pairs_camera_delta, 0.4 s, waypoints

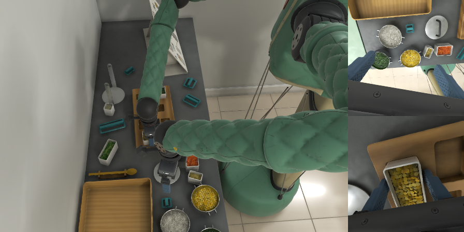R -103 93 1379, 1 59 81, -14 -80 58, 66. L -7 177 974, 1 59 81, 24 -79 57, 110. Base. Camera 2017, -1 -59 -81

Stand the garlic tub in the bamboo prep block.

R: position x=-5 y=-19 z=-17 rotation rx=+0.0 ry=+0.6 rz=+0.3 | L: position x=+0 y=+0 z=+0 rotation rx=+0.0 ry=-0.1 rz=+0.0 | base forward=+0 left=+1 turn_left=+0.0
